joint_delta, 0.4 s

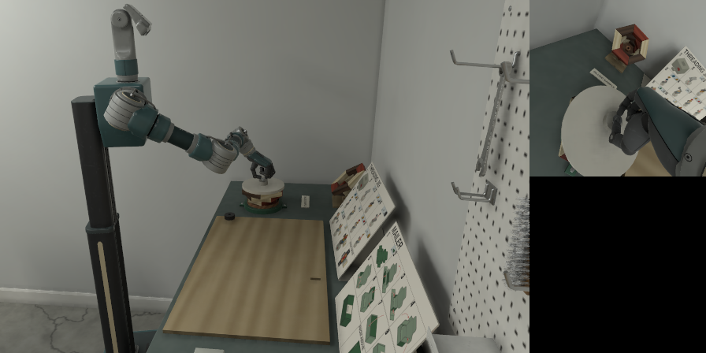R joints 59 -4 -85 75 21 -87 89, 543 188 986, 1 1 -100, 99 -16 0, 6, tips 17 32 107, 18 60 107, 6 45 65, -10 43 57, -22 41 52. Torso joints 871. Base. Camera 335 -1541 1648, 12 93 -35, 99 -12 0

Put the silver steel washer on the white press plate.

R498500499501499500501494t500503498i500496499m500499501r500500500l501499500 B500500500
